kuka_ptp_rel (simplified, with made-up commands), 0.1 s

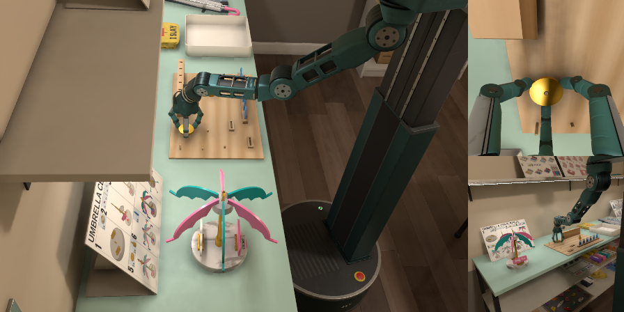R joints 29 40 45 -14 -47 -158, 569 -294 26, 0 0 -100, -70 71 0, 52, tips 0 -34 153, 30 18 152, -30 17 153. Torso joints 742. Base. Camera 881 903 1183, -27 -64 -72, -94 32 7

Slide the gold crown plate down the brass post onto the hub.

PTP_REL {A1 0.00, A2 -0.05, A3 0.21, A4 0.04, A5 -0.15, A6 -0.05}
GRIP(36.5)
SET_index({index_x -1.1, index_y -0.5, index_z 0.0})
SET_middle({middle_x 1.1, middle_y -0.5, middle_z 0.0})
